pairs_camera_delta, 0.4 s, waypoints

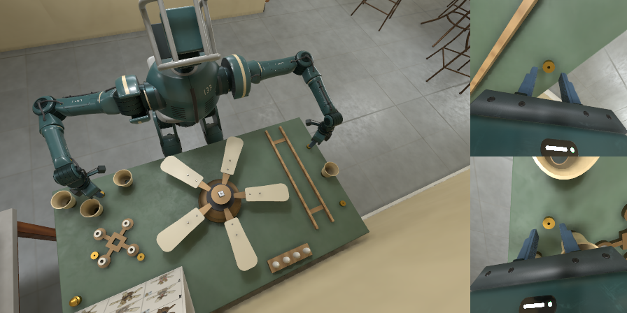R -593 150 931, -11 42 90, 79 59 -18, 42. L 413 -76 1158, -11 42 90, 57 -72 41, 42. Base. Camera 1024, 11 -42 -90

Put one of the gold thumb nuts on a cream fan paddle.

R: position x=+0 y=+0 z=+0 | L: position x=-5 y=+19 z=+41 | base forward=+0 left=+0 turn_left=+0.0
